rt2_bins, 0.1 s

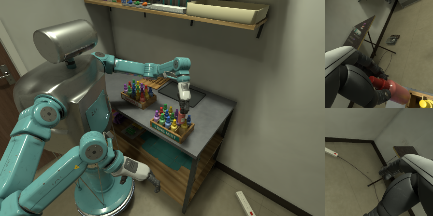R 439 -349 200, 0 0 -100, 100 0 0, 96, tips 15 -12 123, 21 106 124, 4 106 125. L 562 49 217, 2 -3 -100, -33 94 -4, 15, tips 15 -31 124, 23 -62 125, 6 -61 125. Base. Camera 548 -621 752, -10 78 -62, 99 14 1

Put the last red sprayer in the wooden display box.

0 128 128 128 128 128 128 0 128 128 128 128 128 128 128 128 128 128 128 118 128 127 128 255 128 127 128 128 128 128 128 128 128 128 128 128
